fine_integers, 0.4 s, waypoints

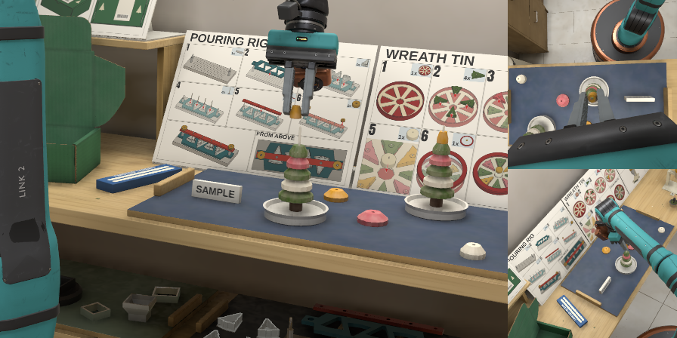R 446 -257 195, -38 -6 -92, -16 99 0, 18. Camera -841 -634 432, 92 32 -25, 34 -94 4
44582,-25688,19494,2153,-27339,399,1816

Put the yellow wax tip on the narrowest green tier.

44602,-26546,19070,2177,-27312,470,1318
